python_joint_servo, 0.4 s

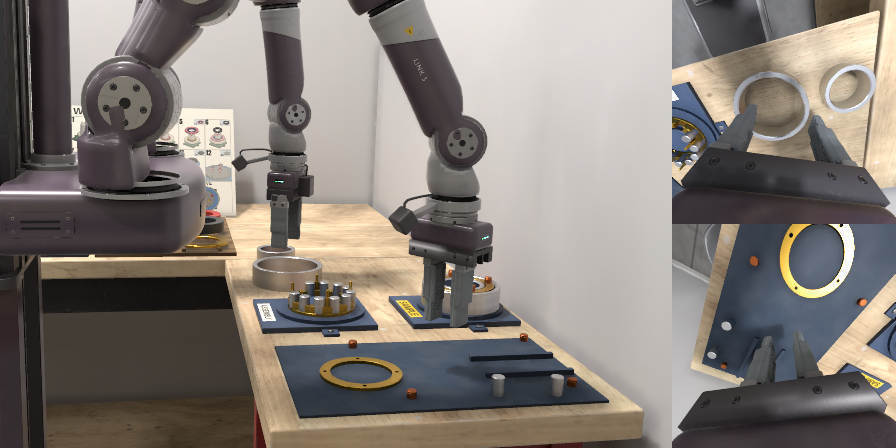R joints 8 29 32 90 1 29 -48, 453 -240 81, 0 1 -100, -63 77 0, 28. L joints 11 15 36 123 1 7 -36, 309 236 80, 0 0 -100, 41 91 0, 73. Torso joints 717. Base. Camera 108 -1194 390, 20 96 -19, 98 -19 4
right.servo_j([0.137, 0.507, 0.555, 1.576, 0.022, 0.499, -0.843])
right.gripper.move(0.028)
left.servo_j([0.192, 0.254, 0.624, 2.140, 0.023, 0.124, -0.635])
left.gripper.move(0.073)
torso.move(0.717)
base.move(0.000, 0.000, 0.000)

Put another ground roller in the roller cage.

right.servo_j([0.293, 0.701, 0.478, 1.362, -0.001, 0.593, -1.071])
left.servo_j([0.192, 0.254, 0.624, 2.140, 0.019, 0.125, -0.632])
